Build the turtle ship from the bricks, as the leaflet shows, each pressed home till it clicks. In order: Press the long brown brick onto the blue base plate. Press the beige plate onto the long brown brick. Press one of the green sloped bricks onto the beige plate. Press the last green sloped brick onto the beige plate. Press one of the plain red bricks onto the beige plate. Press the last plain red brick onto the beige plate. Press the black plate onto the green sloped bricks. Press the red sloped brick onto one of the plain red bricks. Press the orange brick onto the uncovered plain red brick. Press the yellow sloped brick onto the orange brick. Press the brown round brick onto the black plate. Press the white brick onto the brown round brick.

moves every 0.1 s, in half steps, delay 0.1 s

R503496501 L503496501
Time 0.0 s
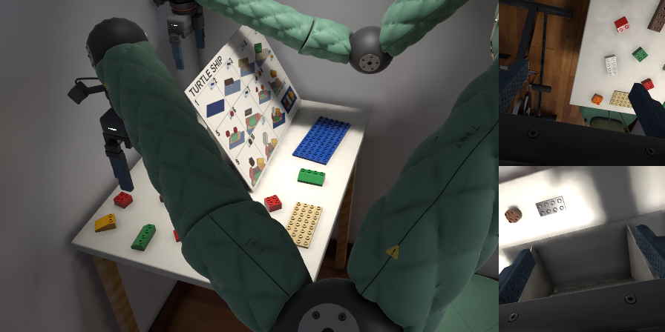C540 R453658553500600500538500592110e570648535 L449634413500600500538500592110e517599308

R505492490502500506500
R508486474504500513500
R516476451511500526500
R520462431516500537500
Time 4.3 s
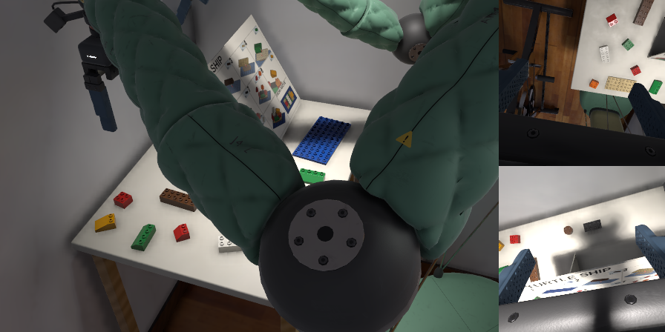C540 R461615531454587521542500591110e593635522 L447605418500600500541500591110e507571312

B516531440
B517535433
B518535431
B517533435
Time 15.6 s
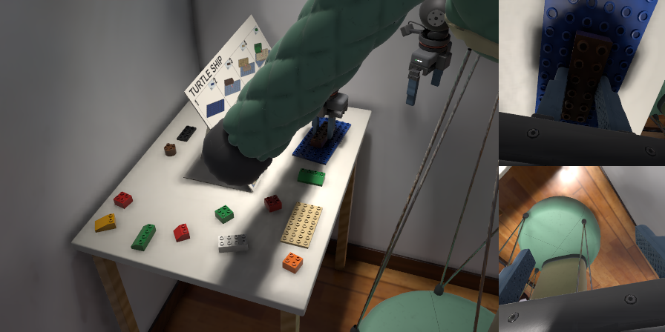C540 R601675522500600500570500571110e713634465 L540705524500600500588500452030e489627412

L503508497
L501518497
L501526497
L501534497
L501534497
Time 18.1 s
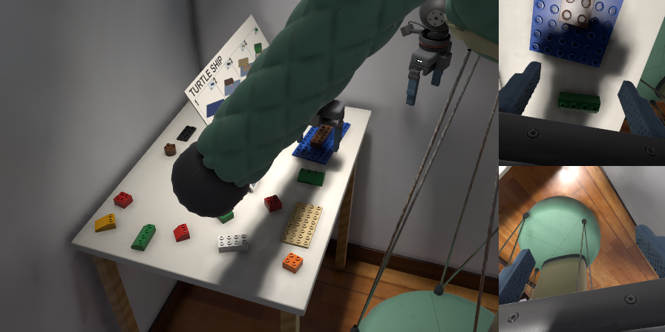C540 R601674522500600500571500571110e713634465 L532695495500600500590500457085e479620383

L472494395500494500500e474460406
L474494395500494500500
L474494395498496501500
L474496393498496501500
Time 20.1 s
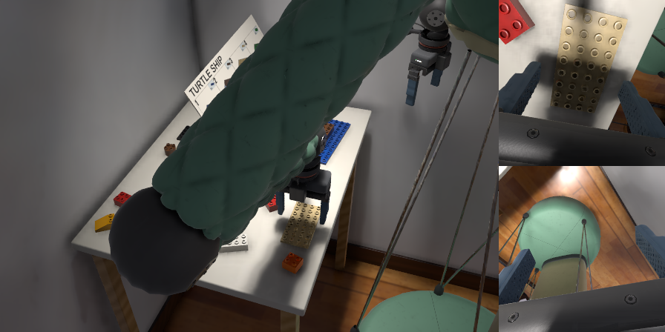C540 R601674522500600500570500571110e712634465 L519705445500600500594500465085e473599341

L502530499
L502514499
hold
hold
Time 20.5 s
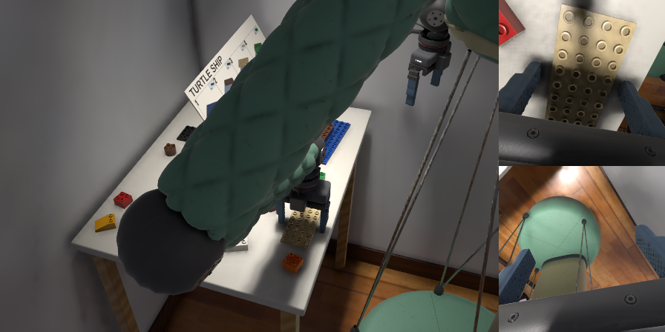C540 R601674522500600500570500571110e712634465 L519709445500600500594500465085e474601342

L503496501500500500460
L503496501500500500460
L503498501500500500460
L502498499500500500460
L502498499500500500490
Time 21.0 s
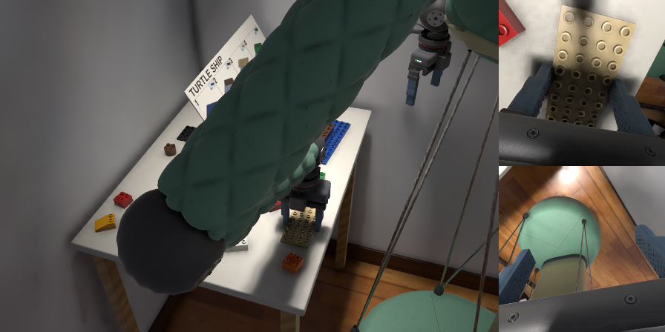C540 R601674522500600500570500571110e712634465 L519709445500600500594500465063e474601342

L502498499500500500490
L503488501500500500490
L503468501
L505450515
L510442539501502502500
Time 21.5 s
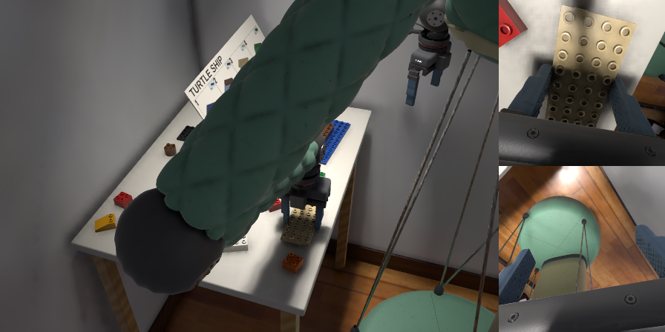C540 R601674522500600500570500571110e712634465 L519705446500600500594500465063e473599341

L518452568500504500500
L522472594500506500500
L524490606498506501500
L526494612501506502500
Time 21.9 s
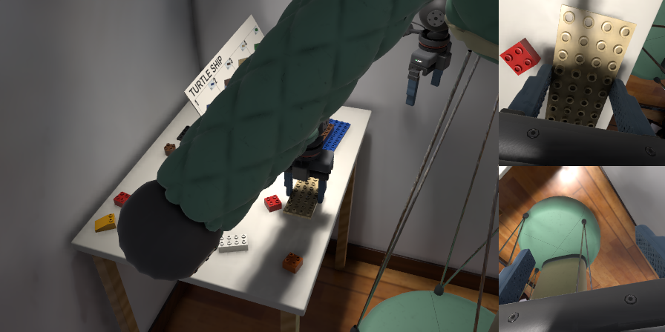C540 R601674522500600500571500571110e712634465 L522697459500600500593500463063e473604350

L527494609501506502500e510546602
L527494609500506500500
L526494607500504500500
L527494609502504499500
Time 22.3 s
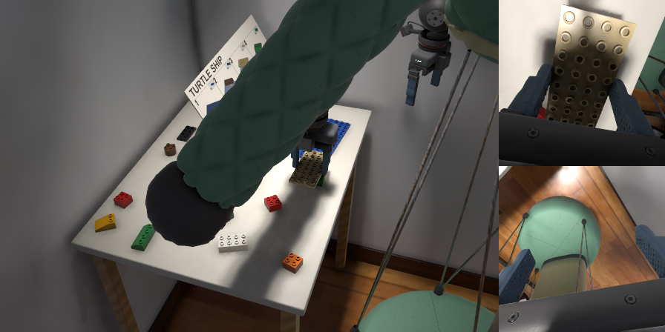C540 R601675522500600500570500571110e712634465 L527697483500600500591500459063e475615372

L526494607502506499500
L524494608500506500500
L524494606501506502500
L525494603501506502500
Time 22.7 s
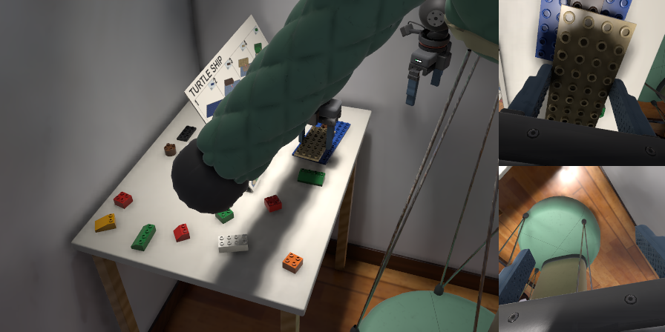C540 R601674522500600500571500571110e713634465 L533696506500600500589500455063e480622394

L520500586
L513514553500502500500
L505518523e507502527
L502510506
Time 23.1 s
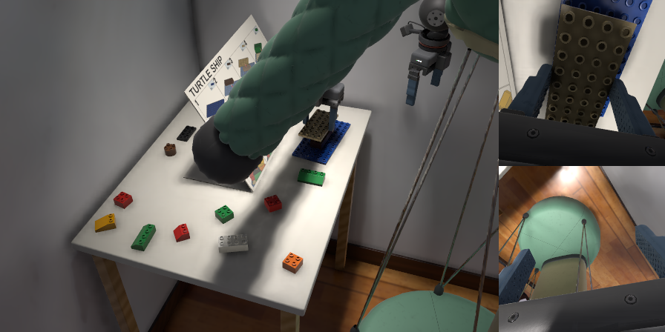C540 R601675523500600500570500571110e713634465 L537698525500600499588500452063e486625412

L499500498502500499500
hold
hold
L507502496
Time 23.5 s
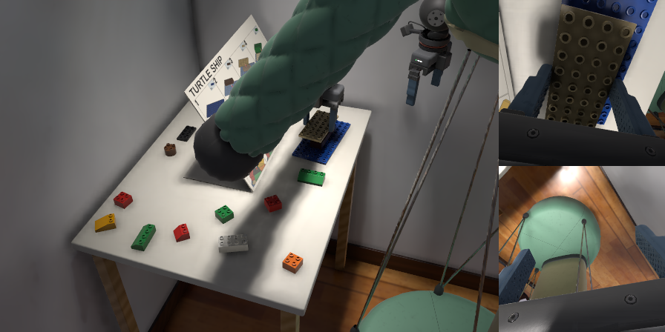C540 R601675522500600500571500571110e713634465 L537699525500600500588500452063e486625412

L514504491500498500500
L514506491
L511506494
L505508496
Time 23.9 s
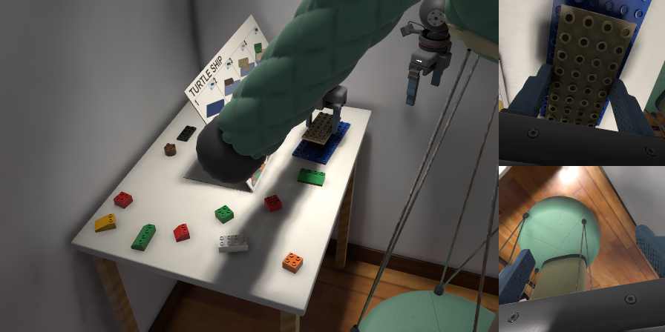C540 R601675523500600500571500571110e713634465 L539700524500600500588500453063e487625412

L501508497
L497504499
L497500499
L499500496
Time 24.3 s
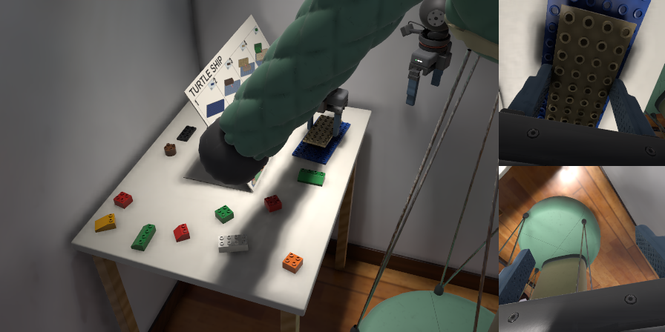C540 R601675522500600500570500571110e713634465 L539702524500600500588500453063e488626411

L503500495
L503508497
L502516499
L500524500
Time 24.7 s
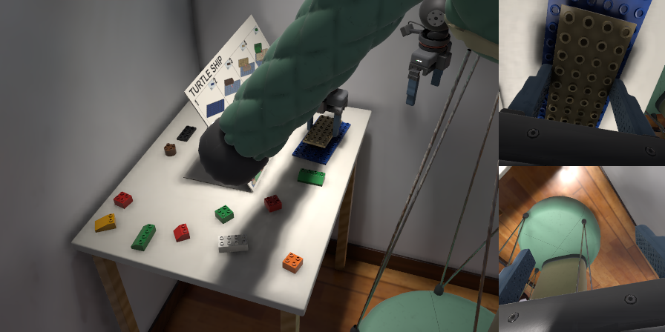C540 R601675522500600500570500571110e713634465 L539702524500600500588500453063e488626411

L499532498
L499532498
hold
hold
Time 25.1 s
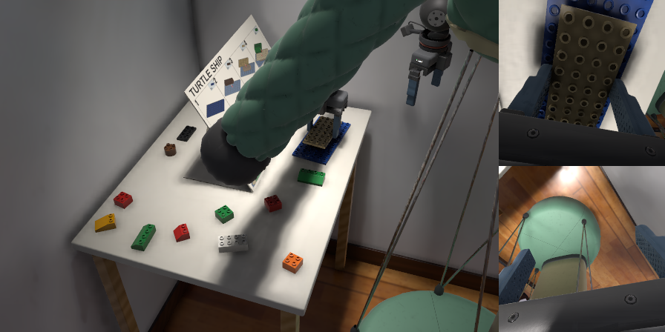C540 R601675522500600500570500571110e712634465 L539703524500600500588500453063e488626412

L499514498
L499504498
L499500498
L501498497500500500515
hold
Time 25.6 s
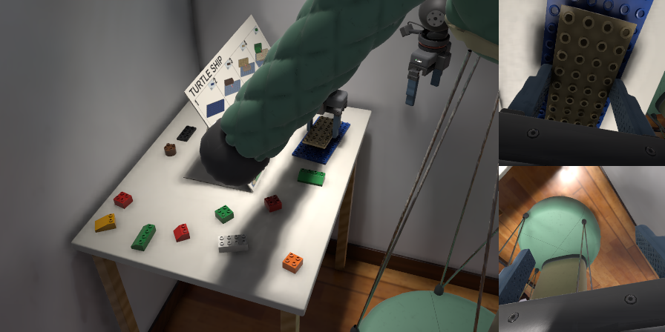C540 R601675523500600500571500571110e712634465 L539703524500600500588500453063e488626411

hold
hold
L501494497500500500508
L499480498
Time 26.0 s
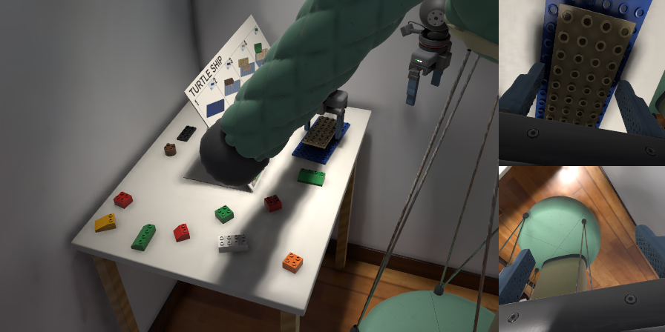C540 R601674522500600500571500571110e713634465 L539703524500600500588500453086e488626411

L498466492
L492460469501496502500
L485464440500494500500
L477476417500492500500
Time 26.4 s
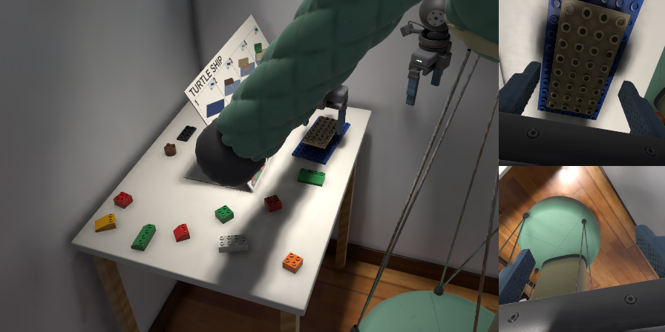C540 R601675523500600500570500571110e713634465 L538696520500600500589500455086e484625405

L474488406500492500500
L475496403500492500500e474476412
L475496403500492500500e474472412
L475496405500492500500
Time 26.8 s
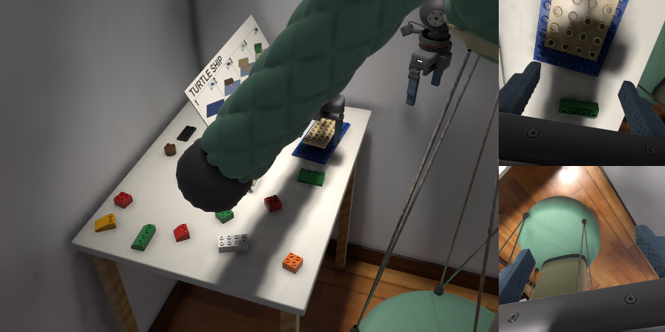C540 R601674522500600500571500571110e713633465 L533694500500600500592500460086e479620385

L478500419500492500500
L485510442500494500500
L492520469
L501514489
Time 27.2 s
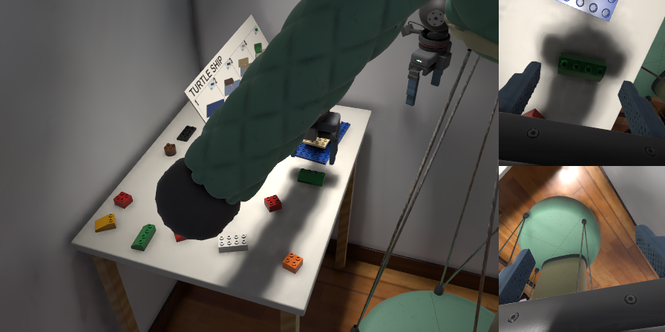C540 R601674522500600500571500571110e713634465 L528696485500600501594500465086e477616372

L501504497
hold
L502498499
hold
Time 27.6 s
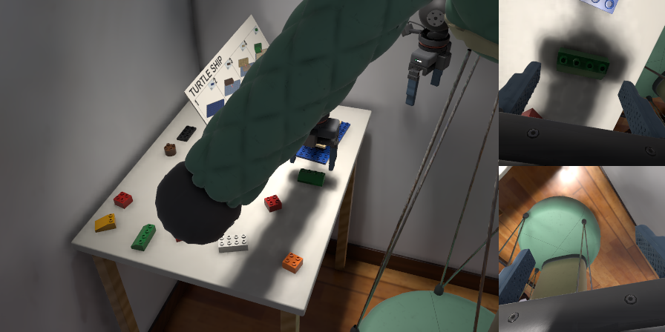C540 R601675522500600500570500571110e713634465 L528697484500600500594500465086e477616372

hold
L502510499
L502524499
L502536499
L502540499
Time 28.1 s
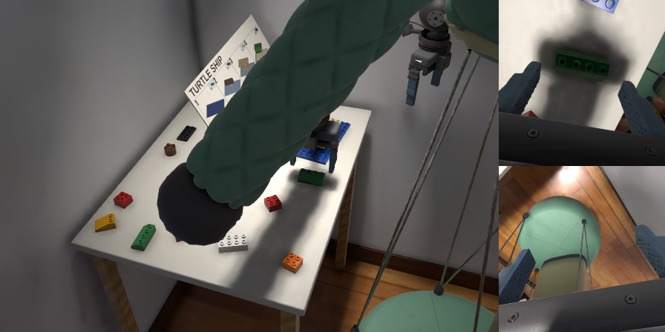C540 R601674522500600500570500571110e713634465 L528700484500600500594500465086e478617372

L502534499
L502524499500500500460
L502512499500498500460
L502502499500498500460
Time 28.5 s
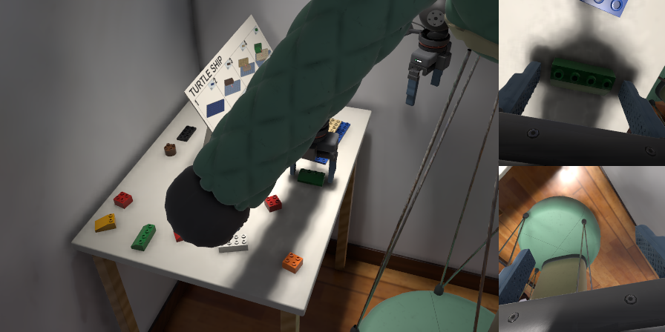C540 R601674522500600500570500571110e713634465 L528707484500600500594500465086e480619373

L502498499500500500460
L502498499500502500460
L502498499500500500490
L502494499500500500490
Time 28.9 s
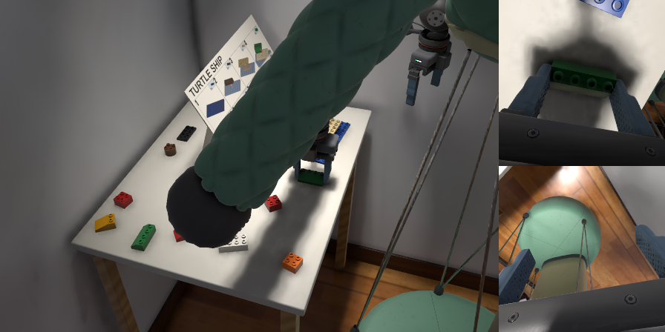C540 R601674522500600500570500571110e713634465 L528708484500600500594500465062e480619373

L502478499500500500490
L501460502500498500500
L507446515500484500500
L514442531500466500500
